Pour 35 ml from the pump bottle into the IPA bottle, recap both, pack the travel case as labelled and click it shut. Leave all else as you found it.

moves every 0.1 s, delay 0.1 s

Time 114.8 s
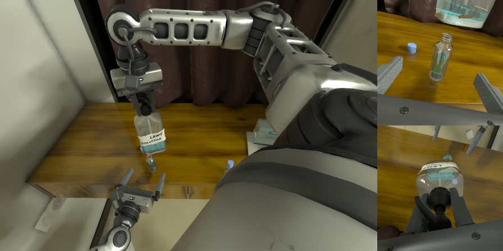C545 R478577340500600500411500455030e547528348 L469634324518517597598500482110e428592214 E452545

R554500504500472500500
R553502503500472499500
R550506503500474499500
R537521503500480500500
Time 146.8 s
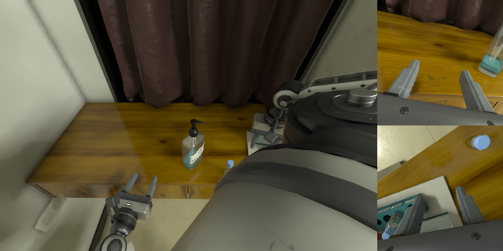C545 R565614333501600500406500533048e613522291 L468633319518517597598500482062e426592209 E452545

R452500490500501501500e489515534
R458505491500501501500
R466511493
R480514495
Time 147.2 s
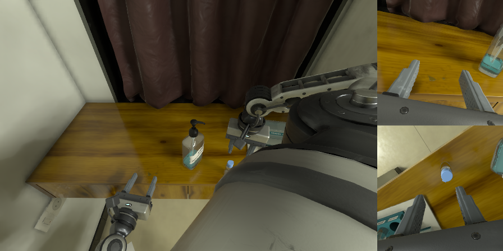C545 R546615329500600501406500534048e608527305 L468633319518517597598500482062e426592209 E452545

R492513498
R499508499
hold
hold
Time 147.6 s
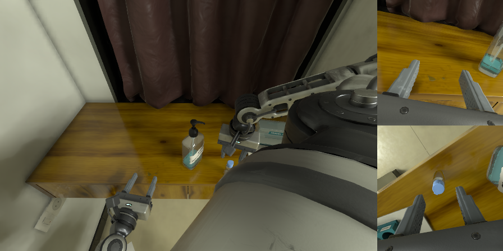C545 R543620328500600501406500534048e604529313 L468633319518517597598500482062e426592209 E452545

hold
hold
hold
hold
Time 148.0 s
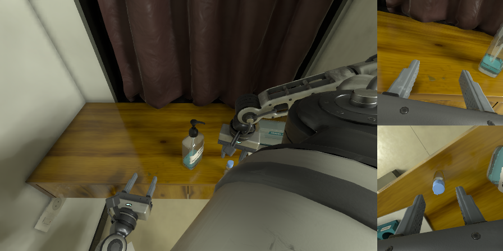C545 R543620328500600500406500534048e604529313 L468633319518517597598500482062e426592209 E452545

hold
R501505500
R501511500
R501520500
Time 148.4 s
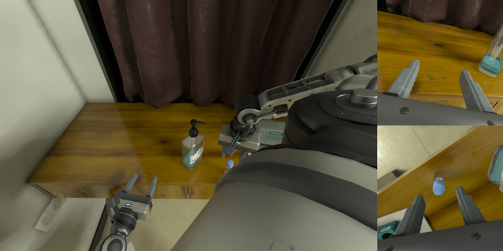C545 R543621328500600500406500534048e604529313 L468633319518517597598500482062e426592209 E452545

R501527500
R501528500
R500525499
R500519499
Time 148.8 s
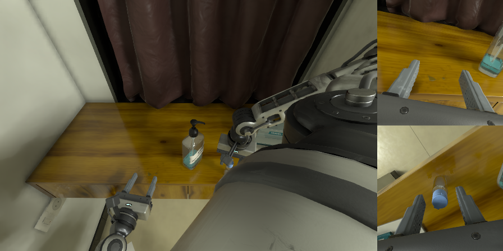C545 R543632328500600500406500534048e599531319 L468633319518517597598500482062e426592209 E452545

R500512500
R500506501
hold
hold
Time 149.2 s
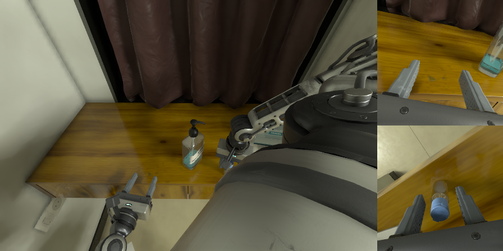C545 R543637328500600500406500534048e596533323 L468633319518517597598500482062e426592209 E452545

R500499500
hold
hold
hold
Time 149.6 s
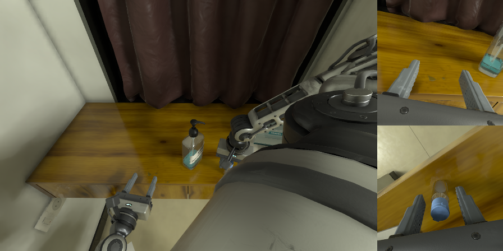C545 R543637328500600500406500534048e596533323 L468633319518517597598500482062e426592209 E452545

hold
hold
R500500500500500500471
hold
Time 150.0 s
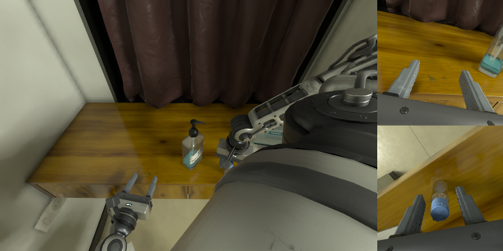C545 R543637328500600500406500534048e596533323 L468633319518517597598500482062e426592209 E452545

hold
hold
R500499500
R501494500500501500493
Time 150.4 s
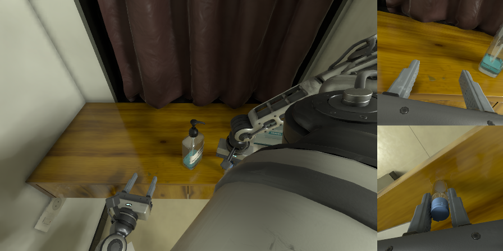C545 R543637328500600500406500534025e596533323 L468633319518517597598500482062e426592209 E452545

R503487500500502500500
R513479502500505500504e519493475
R524474505500509500500e527489462
R536475506499514500500
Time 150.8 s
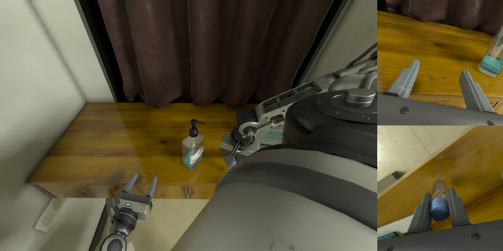C545 R547630329500600500408500540024e601530318 L468633319518517597598500482062e426592209 E452545

R545479507500518500500
R549481508500520500500
R549481509500520500500
R548481509500519499500e509488461
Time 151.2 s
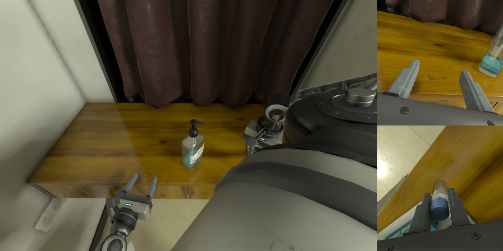C545 R566620332500600500422500563024e611524297 L468634319518517597598500482062e426592209 E452545

R548481509500519499500e506491465
R548480509500519500500e503492471
R549480509500519500500e501493477
R549481508500519500500e500495482
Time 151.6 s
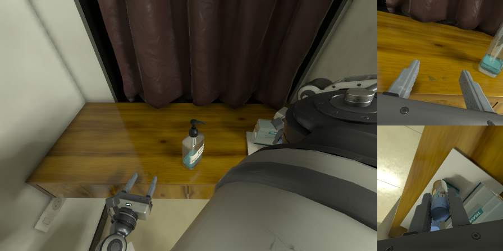C545 R587611336500600500443500582024e614519282 L468633319518517597598500482062e426592209 E452545

R548481509500519500500e500497485
R548482509500519499500e500498491
R546487508500519499500e500500496
R535509506500514500500e502510503
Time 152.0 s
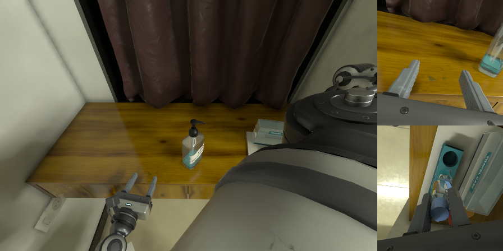C545 R608603340500600500469500595024e614517275 L468633319518517597598500482062e426592209 E452545

R522532504500509500500
R510543503
R503542501
R500531500
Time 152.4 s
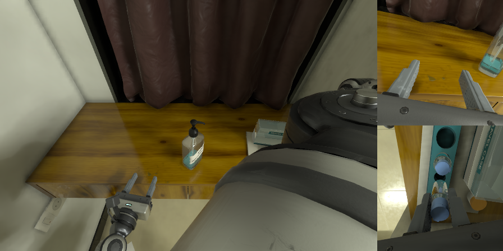C545 R617617341500600500481500598024e614523279 L468634319518517597598500482062e426592209 E452545

R500519500e500510506
R500509500e500506502
Re500502501
hold
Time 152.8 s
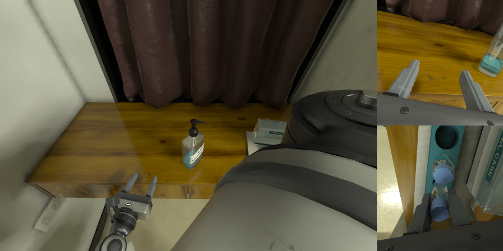C545 R617624341500600500480500598024e615527282 L468633319518517597598500482062e426592209 E452545

hold
hold
hold
hold
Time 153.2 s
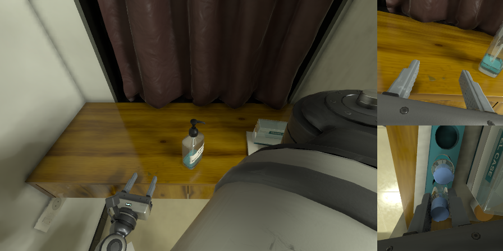C545 R617624341500600500480500598024e615527282 L468633319518517597598500482062e426592209 E452545

hold
hold
hold
hold
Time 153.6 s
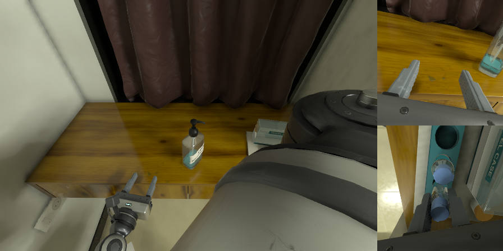C545 R617624341500600500480500598024e615527282 L468633319518517597598500482062e426592209 E452545

R500501500
R500504499
R500507499
R500509500
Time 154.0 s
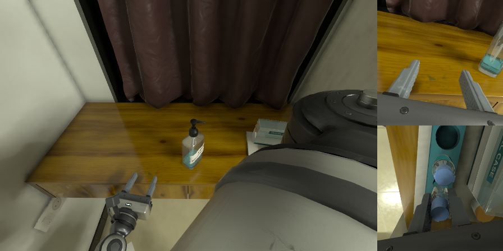C545 R617625341500600500480500598024e615527282 L468633319518517597598500482062e426592209 E452545

R500511500
R500514500
R500516500e500510505
R500513500e500510503
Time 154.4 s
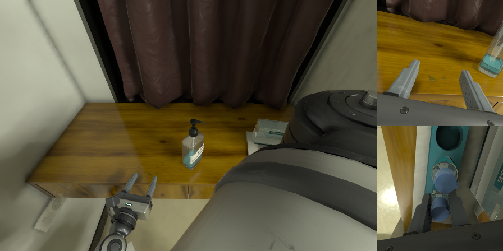C545 R617630341500600500480500598024e614529284 L468633319518517597598500482062e426592209 E452545

R499509500
R500505500
hold
hold
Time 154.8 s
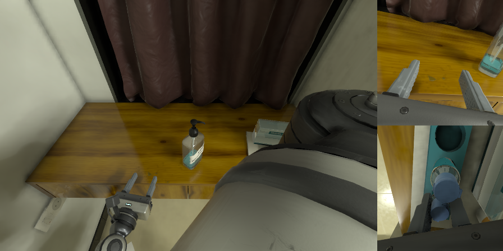C545 R617634341500600500480500598024e614532285 L468633319518517597598500482062e426592209 E452545

hold
hold
hold
hold
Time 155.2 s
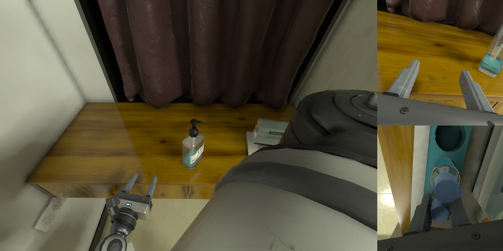C545 R617633341500600500480500598024e614532285 L468633319518517597598500482062e426592209 E452545

hold
hold
hold
hold
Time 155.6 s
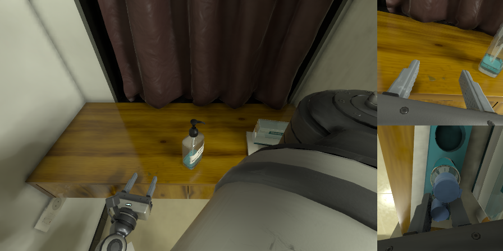C545 R617633341500600500480500598024e614532285 L468633319518517597598500482062e426592209 E452545

hold
hold
hold
hold
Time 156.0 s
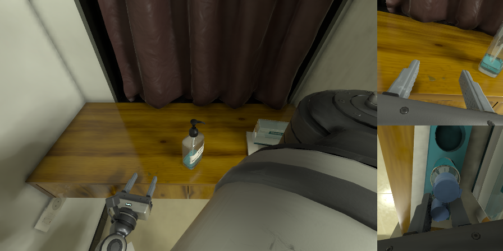C545 R617633341500600500480500598024e614532285 L468633319518517597598500482062e426592209 E452545

hold
hold
hold
hold
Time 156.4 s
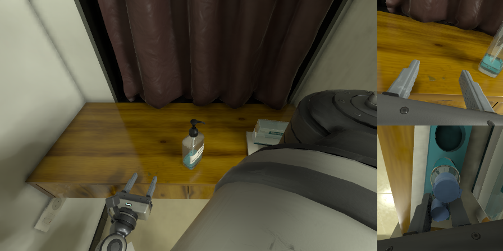C545 R617633341500600500480500598024e614532285 L468633319518517597598500482062e426592209 E452545

hold
hold
hold
hold
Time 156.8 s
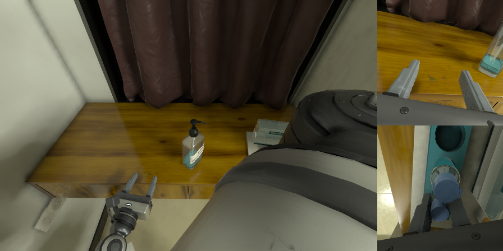C545 R617633341500600500480500598024e614532285 L468633319518517597598500482062e426592209 E452545

hold
hold
hold
hold
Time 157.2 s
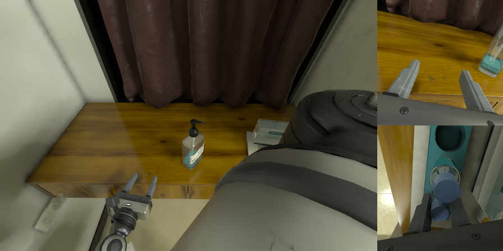C545 R617633341500600500480500598024e614532285 L468633319518517597598500482062e426592209 E452545

hold
hold
hold
hold
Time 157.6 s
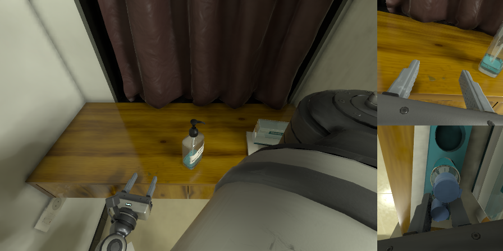C545 R617633341500600500480500598024e614532285 L468633319518517597598500482062e426592209 E452545

hold
hold
hold
hold
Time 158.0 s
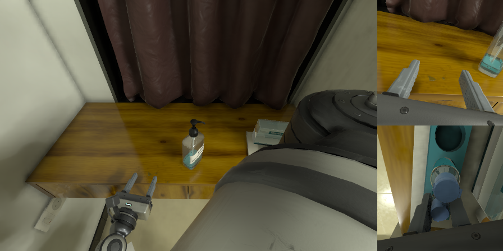C545 R617633341500600500480500598024e614532285 L468633319518517597598500482062e426592209 E452545

hold
hold
hold
hold
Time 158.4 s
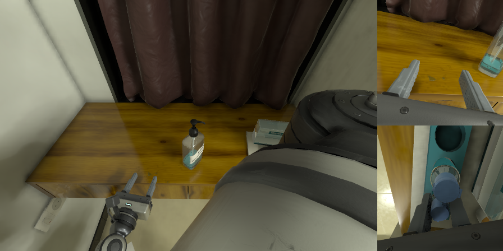C545 R617633341500600500480500598024e614532285 L468633319518517597598500482062e426592209 E452545

hold
hold
hold
hold
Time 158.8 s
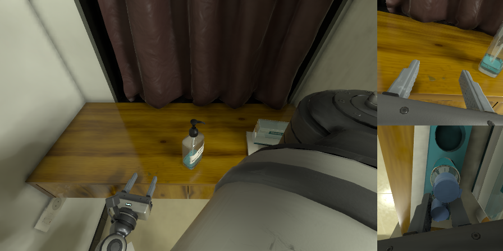C545 R617633341500600500480500598024e614532285 L468633319518517597598500482062e426592209 E452545

hold
hold
hold
hold
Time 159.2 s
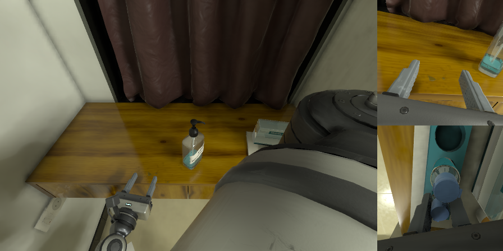C545 R617633341500600500480500598024e614532285 L468633319518517597598500482062e426592209 E452545

hold
hold
hold
R500502500500500500514
